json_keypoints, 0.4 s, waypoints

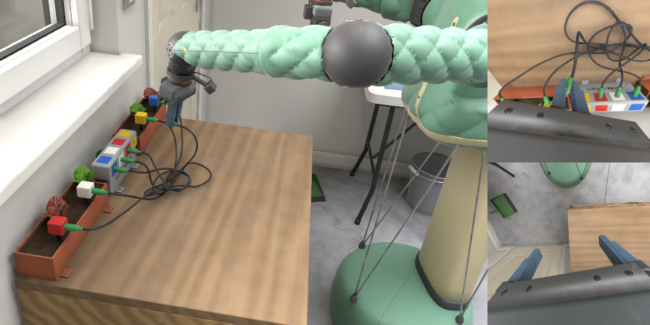R 483 -79 302, 0 0 -100, 0 100 0, 110. L 883 143 135, 15 -8 -99, 49 87 0, 12. Camera 777 1308 710, -7 -86 -51, -100 4 8
{"right": {"points": [482.7, -79.2, 422.1, 482.5, -144.4, 302.2, 482.5, -14.4, 302.0]}, "left": {"points": [864.9, 152.7, 253.4, 890.4, 156.4, 135.2, 875.0, 128.8, 135.2]}}

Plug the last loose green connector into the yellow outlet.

{"right": {"points": [483.7, -79.2, 421.7, 483.2, -144.4, 301.8, 483.3, -14.4, 301.6]}, "left": {"points": [904.1, 166.1, 204.9, 926.5, 172.3, 86.8, 922.8, 152.4, 86.7]}}
